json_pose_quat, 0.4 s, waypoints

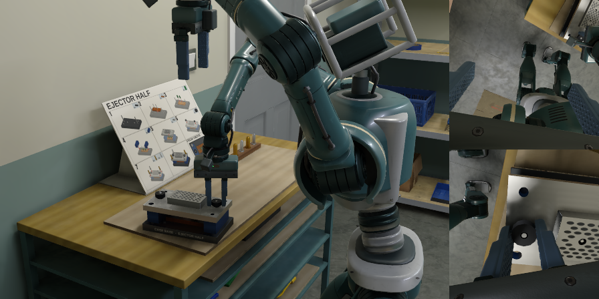R 369 12 101, 0 1 -100, 97 25 0, 27. L 347 230 496, 0 0 -100, 0 -100 0, 110. Base. Camera -13 1266 713, 26 -91 -34, -96 -27 0
{"right": {"position": [0.369, 0.012, 0.101], "rotation": [0.004, -0.613, -0.790, -0.001], "gripper": 0.027}, "left": {"position": [0.347, 0.230, 0.496], "rotation": [0.000, -1.000, -0.001, 0.000], "gripper": 0.110}, "base": [0.000, 0.000, 0.000]}

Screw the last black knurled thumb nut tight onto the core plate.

{"right": {"position": [0.369, 0.011, 0.101], "rotation": [0.005, -0.611, -0.791, 0.000], "gripper": 0.042}, "left": {"position": [0.347, 0.230, 0.495]}}
